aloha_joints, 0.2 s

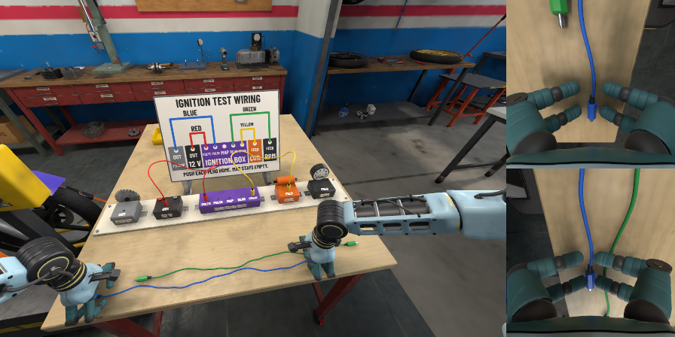R joints 92 60 -123 120 74 -62 64, 369 -232 -7, 0 0 -100, 100 1 0, 11, tips 19 -16 107, 19 12 106, -19 13 106, -19 -13 106. L joints 76 82 -105 116 -106 65 -142, 366 361 -6, 0 0 -100, -100 -1 0, 24, tips 19 20 109, 19 -20 109, -19 -20 109, -19 20 109. Torso joints 725. Base. Camera 137 -12 594, 75 -11 -65, -15 -99 0
[1.331, 1.434, -1.841, 2.022, -1.843, 1.136, -2.479, 0.22, 0.019, 0.020, 0.109, 0.019, -0.020, 0.109, -0.019, -0.020, 0.109, -0.019, 0.020, 0.109, 1.603, 1.039, -2.155, 2.099, 1.285, -1.088, 1.115, 0.10, 0.019, -0.016, 0.107, 0.019, 0.012, 0.106, -0.019, 0.013, 0.106, -0.019, -0.013, 0.106, 0.725, 0.000, 0.000, 0.000]

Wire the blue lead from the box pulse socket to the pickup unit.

[1.321, 1.426, -1.846, 2.013, -1.850, 1.121, -2.476, 0.22, 0.019, 0.020, 0.109, 0.019, -0.020, 0.109, -0.019, -0.020, 0.109, -0.019, 0.020, 0.109, 1.590, 1.029, -2.156, 2.088, 1.276, -1.078, 1.118, 0.11, 0.019, -0.017, 0.109, 0.019, 0.016, 0.109, -0.019, 0.016, 0.109, -0.019, -0.017, 0.109, 0.725, 0.000, 0.000, 0.000]
